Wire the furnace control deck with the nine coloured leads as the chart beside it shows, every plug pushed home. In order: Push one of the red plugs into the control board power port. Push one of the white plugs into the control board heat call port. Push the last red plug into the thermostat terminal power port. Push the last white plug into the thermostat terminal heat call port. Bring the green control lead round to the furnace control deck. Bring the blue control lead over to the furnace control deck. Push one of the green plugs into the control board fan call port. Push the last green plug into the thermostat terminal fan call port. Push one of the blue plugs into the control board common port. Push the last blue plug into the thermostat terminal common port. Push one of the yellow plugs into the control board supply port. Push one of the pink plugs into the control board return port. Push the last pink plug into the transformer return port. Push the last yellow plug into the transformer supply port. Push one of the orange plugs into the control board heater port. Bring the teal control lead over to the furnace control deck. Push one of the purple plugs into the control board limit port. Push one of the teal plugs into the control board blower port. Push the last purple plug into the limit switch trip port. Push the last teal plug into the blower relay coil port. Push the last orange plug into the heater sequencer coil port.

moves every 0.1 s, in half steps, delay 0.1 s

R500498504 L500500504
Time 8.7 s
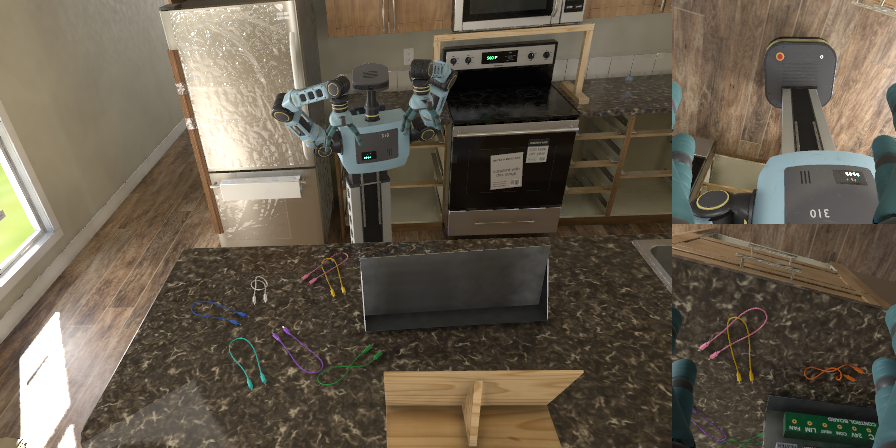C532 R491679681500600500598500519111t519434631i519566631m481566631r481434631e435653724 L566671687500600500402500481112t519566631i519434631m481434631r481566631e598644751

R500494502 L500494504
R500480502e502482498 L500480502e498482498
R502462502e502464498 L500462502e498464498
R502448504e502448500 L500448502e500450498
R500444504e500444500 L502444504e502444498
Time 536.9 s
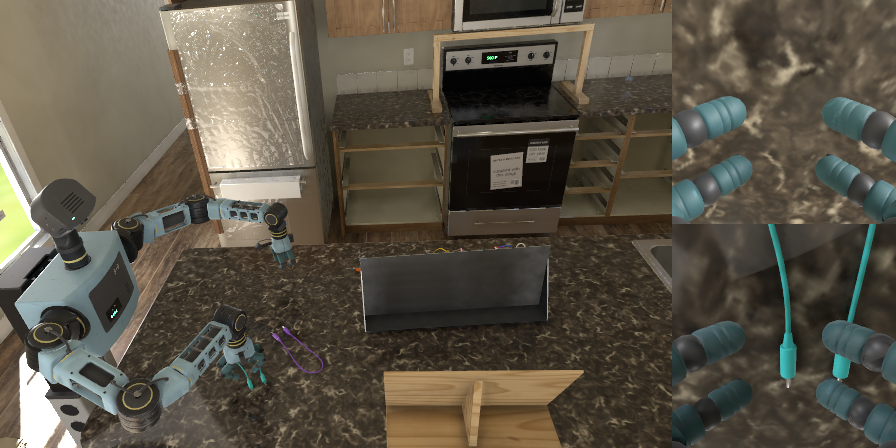C532 R409773492499600503591500541036t519474611i519526611m481526610r481474610e369718426 L430763607499600499458500591036t519526610i519474610m481474610r481526610e355708627

R500520498t500503499i500497499m500496499r500504499
R502540498
R504554500i500497499
R502554498502500500500t500502499i500497499m500494499r500506499
R502544498502500500500t500506499i500494499
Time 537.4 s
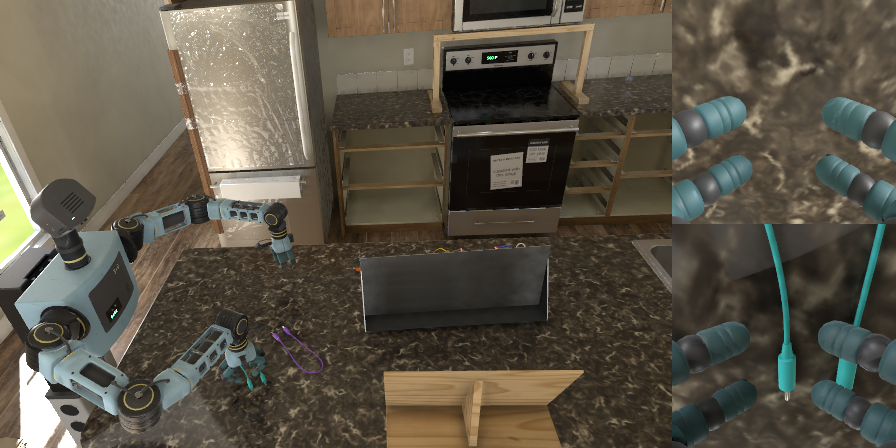C532 R410778492499600503591500541031t519476610i519524610m481523609r481477610e369720427 L430763608499600499458500591036t519526610i519474610m481474610r481526610e355708627

R500534498m500495500r500505500
R498520498t500505500i500495500m500495500r500505500
Rt500505500i500495500m500495501r500504501
Rt500505500i500495500m500496501r500504501
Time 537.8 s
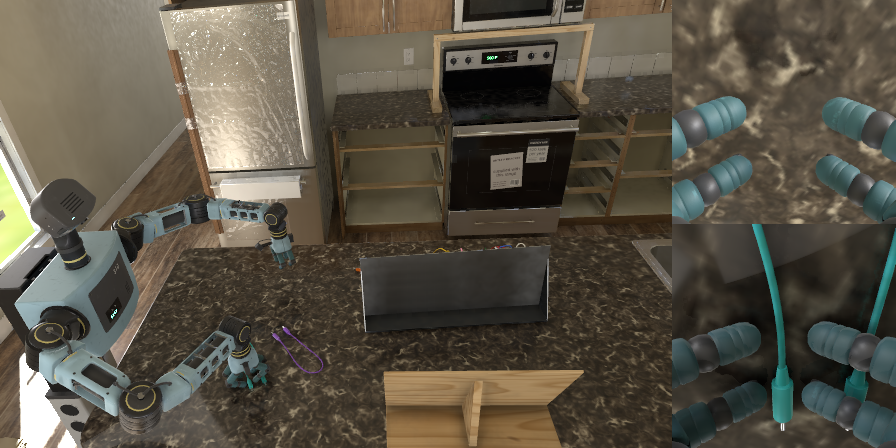C532 R410783493499600503591500541020t519482609i519519609m481517608r481483608e368721427 L429763608500600499458500591036t519526610i519474610m481474610r481526610e355708627

Rt500505500i500495500m500496501r500504501
Rt500505500i500495500m500496501r500504501
Rt500504501i500496501m500501502r500498502
Rt500504501i500496501
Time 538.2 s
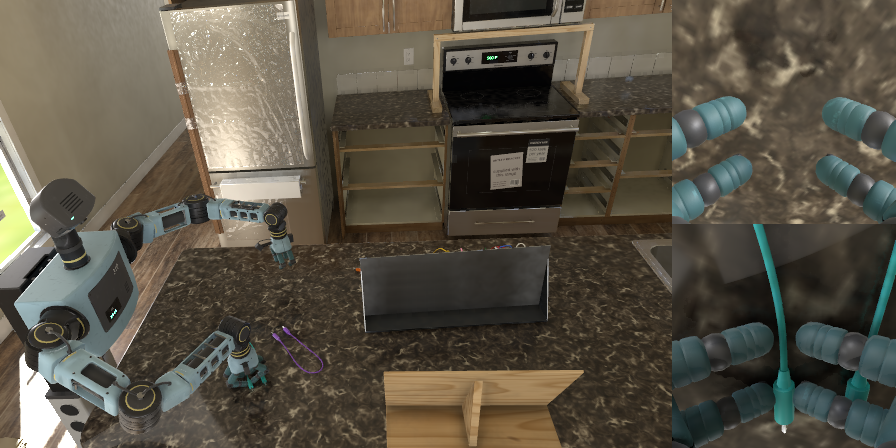C532 R410783493499600503591500541008t519488608i519513608m481512607r481488607e368722427 L429763608500600499458500591036t519526610i519474610m481474610r481526610e355708627

Rt500504501i500496501
Rt500505501i500495501
Rt500505501i500495501
Rt500505500i500495500
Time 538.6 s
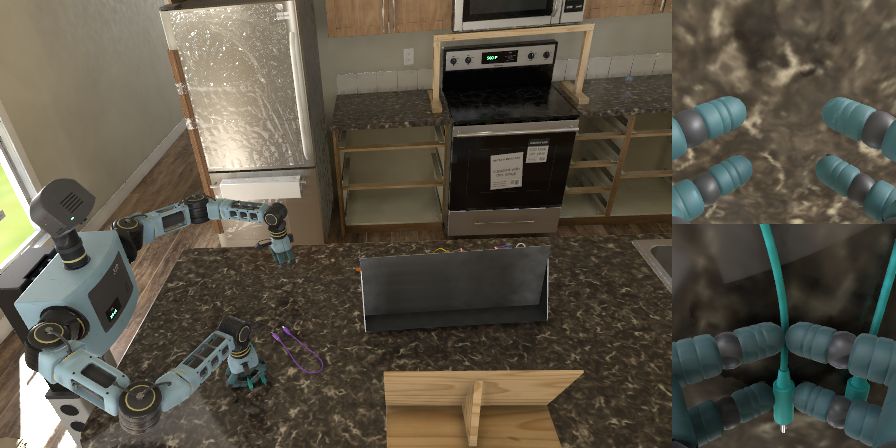C532 R410783493499600503591500541000t519493609i519508609m481512608r481487607e368722427 L429763608500600499458500591036t519526610i519474610m481474610r481526610e355708627

Rt500502498i500496497m500497499r500503499
Rt500508493i500487490m500488493r500512493
Rt500512488i500481482m500481485r500519485
Rt500514487i500479480m500481483r500519483
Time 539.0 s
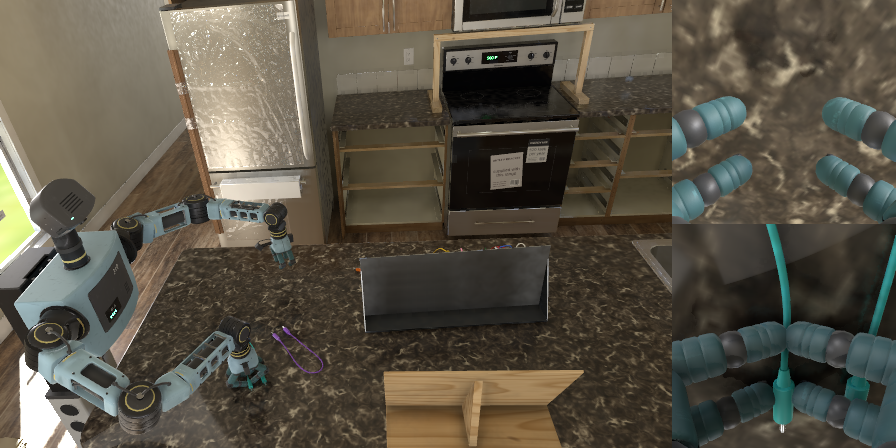C532 R410783493499600504591500541000t519495609i519508609m481511607r481488607e368722427 L429763608500600499458500591036t519526610i519474610m481474610r481526610e355708627

Rt500513488m500482484r500518484
Ri500481481r500518485
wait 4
R498498496
R498486496
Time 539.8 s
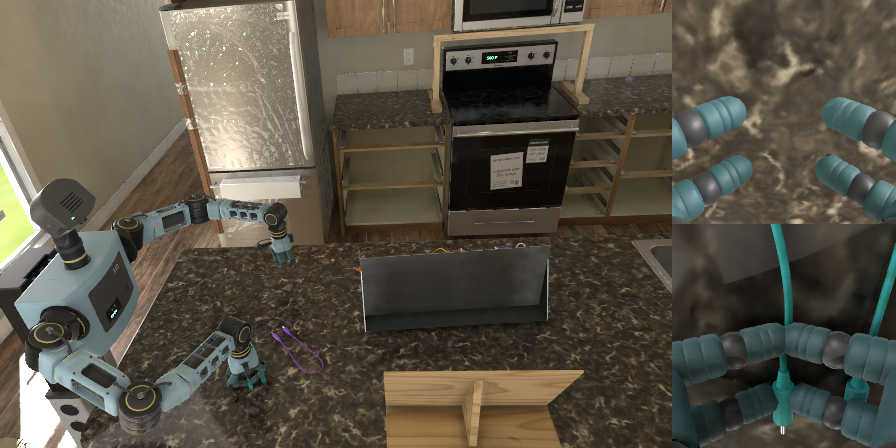C532 R410783493499600503591500541000t519495608i519506608m481509606r481489606e368722427 L429763608500600499458500591036t519526610i519474610m481474610r481526610e355708627

R498456498500504500500
R500422498500512500500
R502388500498524500500
R504364500498540500500
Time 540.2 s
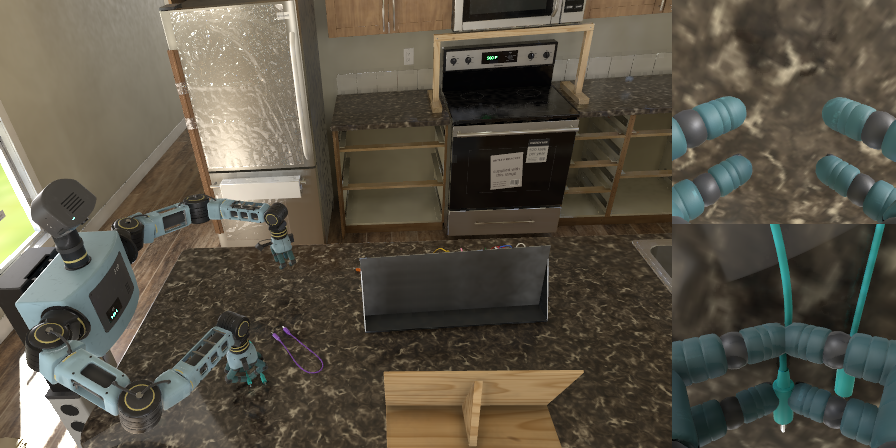C532 R411776492499600503593500537000t519495608i519506608m481509607r481490607e369720427 L430763607499600499458500591036t519526610i519474610m481474610r481526610e355708627

R506350500496556500500
R510346499494572500500
R512356495492584502500e525414521
R512372491490594503500e521394517
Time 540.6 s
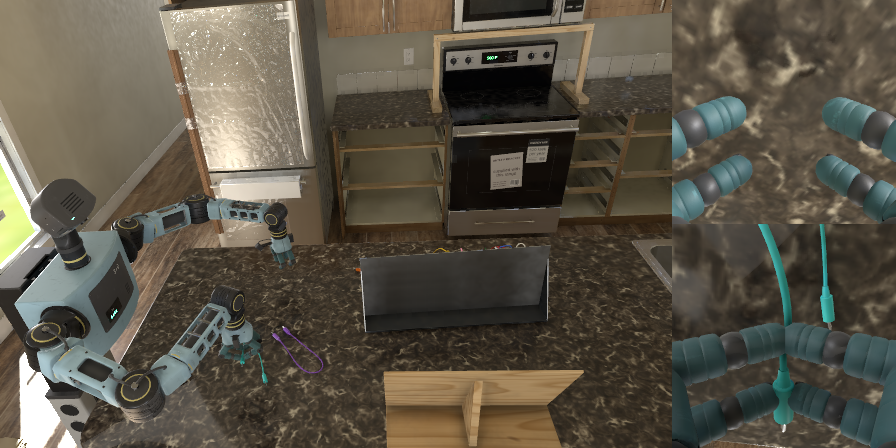C532 R412753493500600501600500507000t519495608i519506608m481509607r481490607e372711427 L430763607499600499458500591036t519526610i519474610m481474610r481526610e355708627

R511394485488602505500e515392515 Le504498498
R511416479486610505500e507406514
R510430473486614507500e503418516
R508438469486616509500e497424512
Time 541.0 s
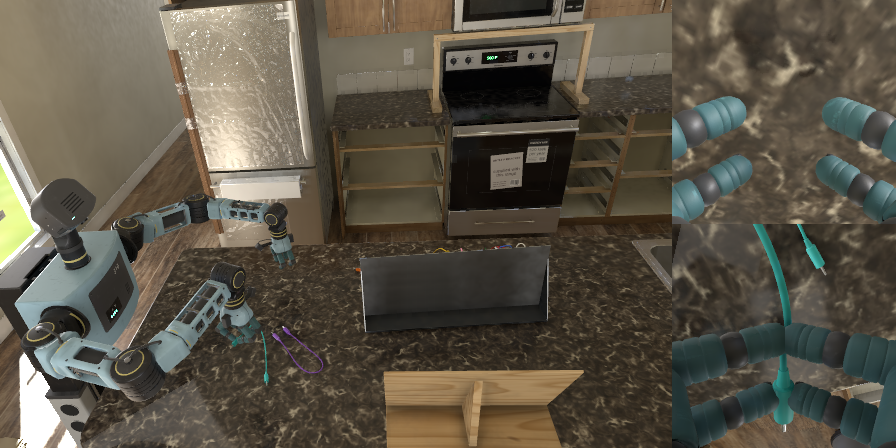C532 R414737490497600496588501452000t519495608i519506608m481509607r481490607e374695429 L429763608499600499458500591036t519526610i519474610m481474610r481526610e355707627

R506442466489616511500e494438508
R504442466491616513500e490440505
R502442464493618514500e490450501
R498442464495618514500e487462491
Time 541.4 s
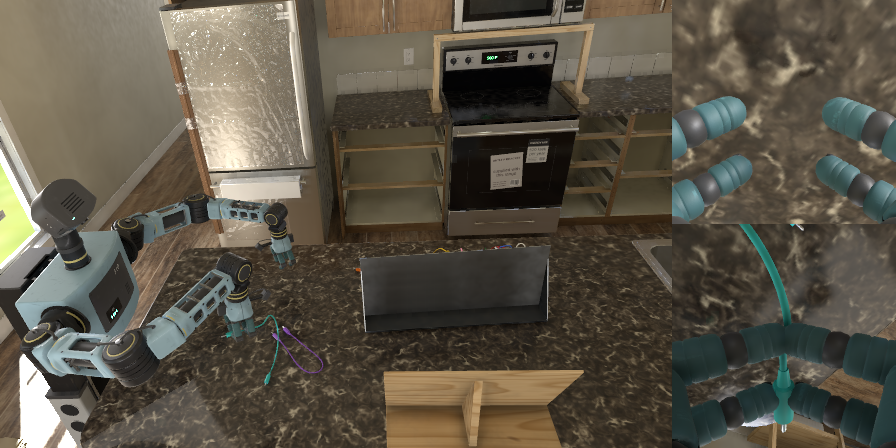C532 R416727485487599495541501409000t519495608i519506608m481509607r481490607e373684430 L430763608499600499458500591036t519526610i519474610m481474610r481526610e355707627

R496444464497618514500e485474481
R492444464501618516500e484484473
R490444465503618516500e478484463
R488444467505616516500
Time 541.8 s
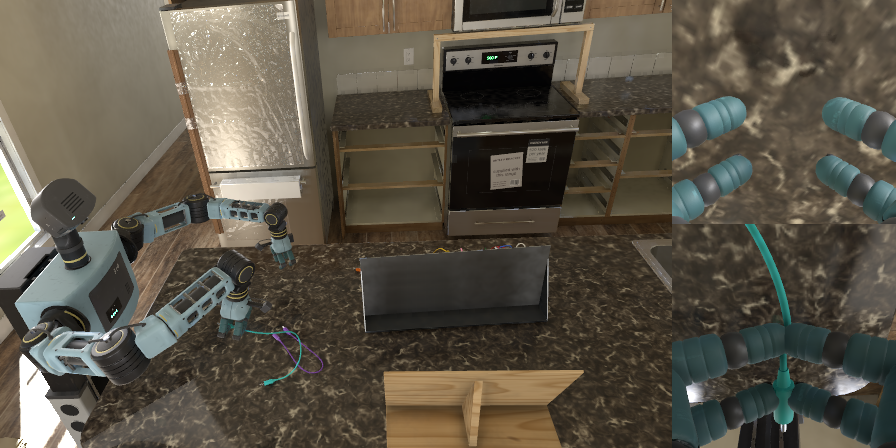C532 R415718480478597506477501403000t519495608i519506608m481509607r481490607e371679427 L430763608499600499458500591036t519526610i519474610m481474610r481526610e355707627

R484444467507616514500
R482442469511616513500
R480438465515616513500
R478430463521616513500
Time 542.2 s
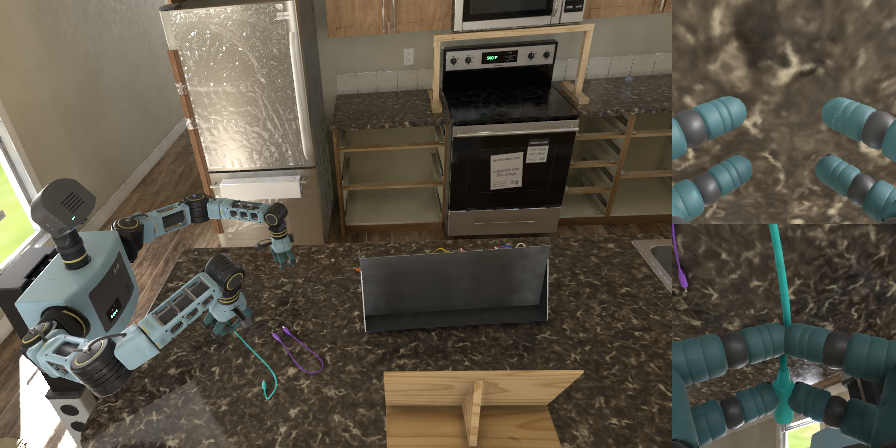C532 R413709476481595524423501436000t519495608i519506608m481509607r481490607e366676419 L430763607499600499458500591036t519526610i519474610m481474610r481526610e355707627

R477420457527614512500
R477412453535614508500
R477406449538612504500
R477402449540612498500
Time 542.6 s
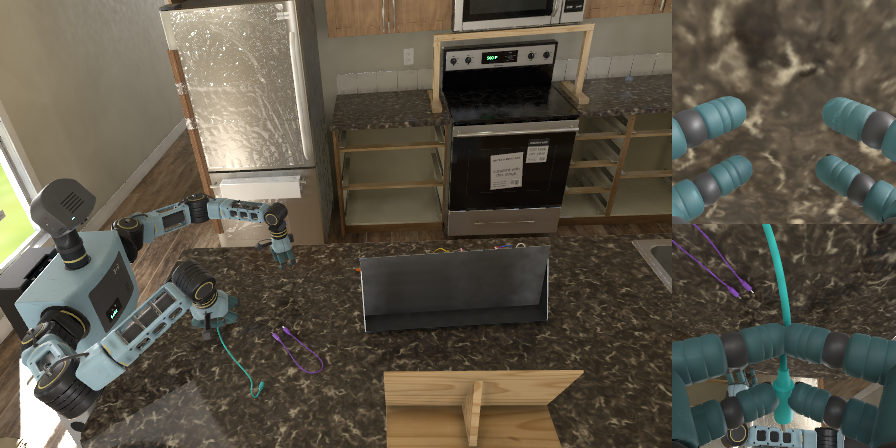C532 R411697470499589545400501496000t519495608i519506608m481509607r481490607e354676406 L430763607499600499458500591036t519526610i519474610m481474610r481526610e355707627

R477398449540610492500
R481398451537610486500
R483398453535610480500
R487400455533610474500
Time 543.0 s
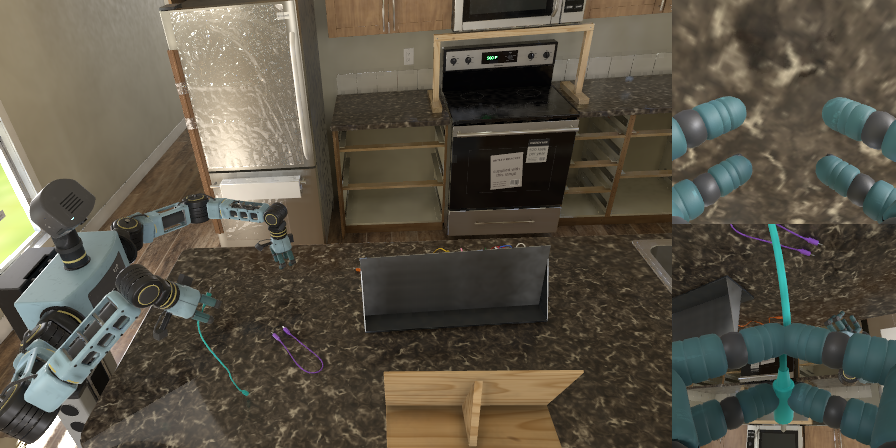C532 R409680462535578552416501555000t519495608i519506608m481509607r481490607e339677395 L429763607499600499458500591036t519526610i519474610m481474610r481526610e355707627

R487404457526604470500
R490410461520594471500
R492428468515576475500e482476503
R497446476511556481500
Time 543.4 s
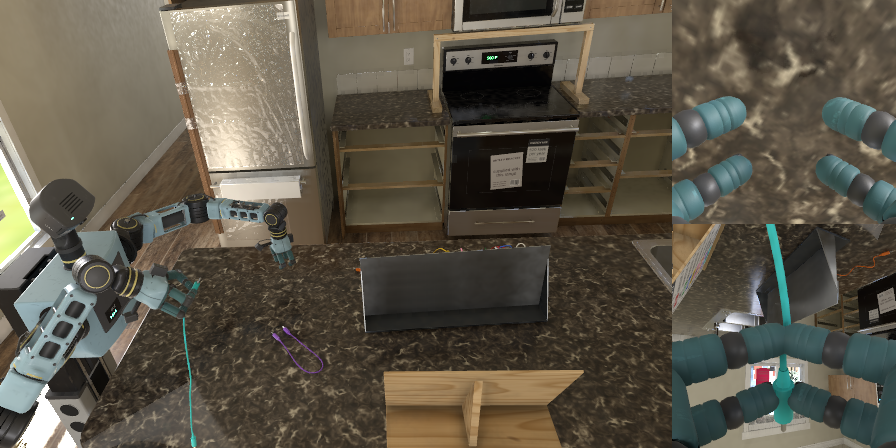C532 R408665454570564531459501591000t519496608i519506608m481509607r481490607e329677391 L429763607499600499458500591036t519526610i519474610m481474610r481526610e355707627

R497466486505534488500
hold
hold
hold
